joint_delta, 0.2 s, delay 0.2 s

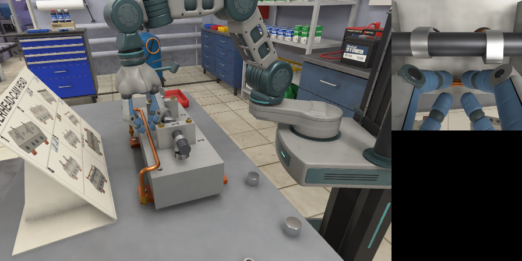R joints 20 -52 27 75 -5 82 -31, 569 169 132, -6 -3 -100, 38 92 -5, 22, tips 0 -21 158, 21 0 158, 0 21 158, -21 0 158. Torso joints 544. Base. Camera 386 738 413, 8 -88 -47, -100 -8 -3

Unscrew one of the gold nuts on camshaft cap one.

R480525448459488560509499t500500500i499500500m500499500r501500500 B500500500
